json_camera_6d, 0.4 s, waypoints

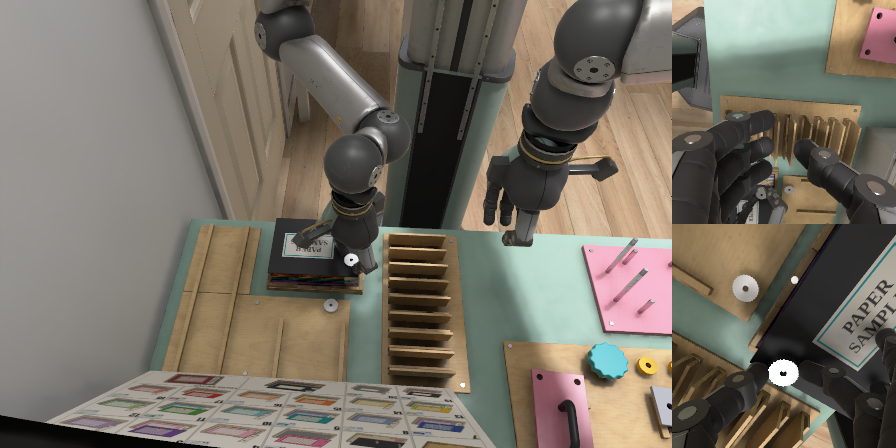R 25 57 837, 1 58 81, -56 -67 49, 22, tips 0 -21 145, 23 77 145, 0 19 146, -23 78 145. L 240 3 686, 2 58 81, -6 81 -58, 15, tips 0 17 145, 23 -16 147, 0 -15 147, -23 -16 147. Base. Camera 783, -2 -58 -82
{"right": {"position": [0.025, 0.057, 0.837], "rotation": [-0.827, 0.464, -0.319, -0.563, -0.669, 0.486], "gripper": 0.022, "thumb": [0.000, -0.021, 0.145], "index": [0.023, 0.077, 0.145], "middle": [0.000, 0.019, 0.146], "ring": [-0.023, 0.078, 0.145]}, "left": {"position": [0.240, 0.003, 0.686], "rotation": [0.998, 0.042, -0.049, -0.062, 0.811, -0.581], "gripper": 0.015, "thumb": [0.000, 0.017, 0.145], "index": [0.023, -0.016, 0.147], "middle": [0.000, -0.015, 0.147], "ring": [-0.023, -0.016, 0.147]}, "base": [0.000, 0.000, 0.000]}

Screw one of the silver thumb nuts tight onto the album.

{"right": {"position": [0.024, 0.059, 0.836], "rotation": [-0.263, 0.789, -0.556, -0.965, -0.205, 0.166], "gripper": 0.029, "thumb": [0.000, -0.025, 0.145], "index": [0.023, 0.077, 0.146], "middle": [0.000, 0.022, 0.146], "ring": [-0.023, 0.079, 0.145]}, "left": {"position": [0.240, 0.003, 0.686], "rotation": [0.998, 0.041, -0.049, -0.062, 0.811, -0.581], "gripper": 0.015, "thumb": [0.000, 0.017, 0.145], "index": [0.023, -0.017, 0.146], "middle": [0.000, -0.016, 0.146], "ring": [-0.023, -0.016, 0.147]}, "base": [0.000, 0.000, 0.000]}
